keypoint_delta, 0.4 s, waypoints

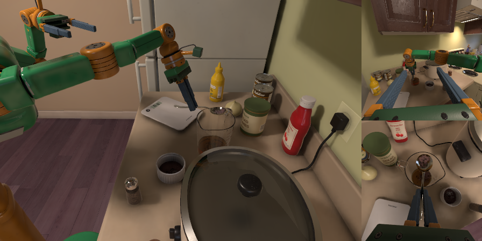R 39 377 591, 39 89 -22, -46 -2 -89, 7. L -300 172 684, 87 7 -49, -49 -5 -87, 80. Camera 544, 0 59 81, 100 0 0

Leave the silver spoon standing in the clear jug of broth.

R514493502498502532495513553 L500500500500500500500500501
